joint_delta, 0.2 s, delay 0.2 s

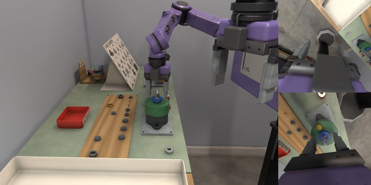R joints 118 45 62 116 -49 -90 27, 441 -155 130, 0 0 -100, -89 45 0, 57. L joints 152 67 60 118 73 134 -158, 374 283 332, 0 0 -100, 38 -92 0, 94. Torso joints 776. Base. Camera 616 648 500, -11 -91 -41, -99 14 -3

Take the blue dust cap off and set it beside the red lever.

R480498500499474517500500 L501499500499500501499500 B500500500
